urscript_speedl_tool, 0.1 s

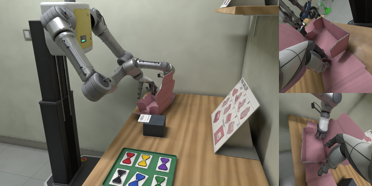R 36 498 1312, -1 100 5, 88 -2 48, 94, tips 10 -3 135, 25 106 137, 7 109 136, -10 44 70. L 176 612 1475, 17 98 2, 50 -11 86, 0, tips 17 -43 133, 23 -56 133, 6 -57 132, -11 -55 130. Base. Camera 1430, 0 35 94, 100 1 0

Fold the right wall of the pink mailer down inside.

speedl(in_tool([-0.037, -0.063, 0.000, -0.05, 0.11, 0.72]), a=5) # right
rq_move(35) # right
set_thumb([-0.002, 0.085, 0.020]) # right
set_index([0.000, -0.029, 0.008]) # right
set_middle([0.000, -0.023, -0.002]) # right
set_ring([0.000, -0.001, -0.015]) # right
speedl(in_tool([0.000, 0.000, 0.000, 0.00, 0.00, 0.00]), a=5) # left
rq_move(255) # left
set_thumb([0.000, 0.000, 0.000]) # left
set_index([0.000, 0.000, 0.000]) # left
set_middle([0.000, 0.000, 0.000]) # left
set_ring([0.000, 0.000, 0.000]) # left
set_base([0.000, 0.000, 0.00])
